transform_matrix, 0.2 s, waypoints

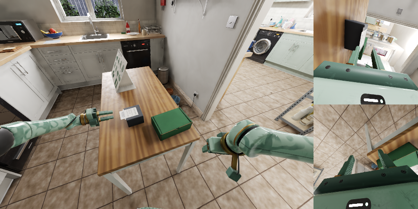R 370 -216 150, 26 0 -97, 1 100 0, 70. L 559 331 105, 46 -87 -16, 7 -14 99, 34. Base. Camera 158 8 595, 73 7 -68, 10 -100 0
right matrix: -0.966 0.007 0.259 0.370 0.007 1.000 -0.003 -0.216 -0.259 -0.002 -0.966 0.150; gripper: 0.070
left matrix: 0.886 0.073 0.458 0.559 0.464 -0.143 -0.874 0.331 0.002 0.987 -0.161 0.105; gripper: 0.034
base: 0.000 0.000 0.000

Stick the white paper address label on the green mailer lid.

right matrix: -0.966 0.007 0.258 0.370 0.007 1.000 -0.003 -0.215 -0.258 -0.002 -0.966 0.149
left matrix: 0.885 0.073 0.459 0.569 0.465 -0.142 -0.874 0.313 0.002 0.987 -0.160 0.081
base: 0.000 0.001 -0.001
